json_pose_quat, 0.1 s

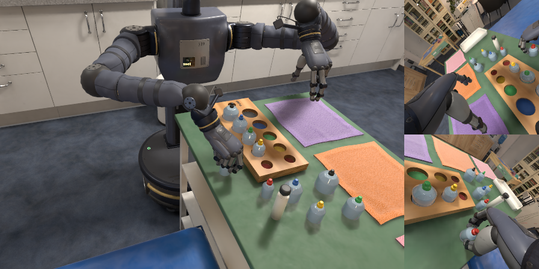R 637 -54 33, 0 0 -100, 74 67 0, 25, tips 15 25 124, 24 65 125, 7 66 125, -9 40 59, -21 40 54. L 523 233 189, 0 0 -100, -100 0 0, 96, tips 15 12 123, 23 -106 124, 6 -106 125, -10 -40 66, -21 -39 60. Base. Camera 1148 -320 600, -73 27 -63, 30 95 5
{"right": {"position": [0.637, -0.054, 0.033], "rotation": [0.001, -0.406, -0.914, 0.000], "gripper": 0.025, "thumb": [0.015, 0.025, 0.124], "index": [0.024, 0.065, 0.125], "middle": [0.007, 0.066, 0.125], "ring": [-0.009, 0.040, 0.059], "little": [-0.021, 0.040, 0.054]}, "left": {"position": [0.523, 0.233, 0.189], "rotation": [0.000, 0.707, -0.707, 0.000], "gripper": 0.096, "thumb": [0.015, 0.012, 0.123], "index": [0.023, -0.106, 0.124], "middle": [0.006, -0.106, 0.125], "ring": [-0.010, -0.040, 0.066], "little": [-0.021, -0.039, 0.060]}, "base": [0.000, 0.000, 0.000]}

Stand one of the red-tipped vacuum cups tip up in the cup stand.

{"right": {"position": [0.636, -0.053, 0.044], "gripper": 0.010, "thumb": [0.016, 0.040, 0.120], "index": [0.023, 0.058, 0.123], "middle": [0.006, 0.058, 0.122], "ring": [-0.010, 0.041, 0.057], "little": [-0.021, 0.041, 0.052]}, "left": {"little": [-0.021, -0.039, 0.059]}}
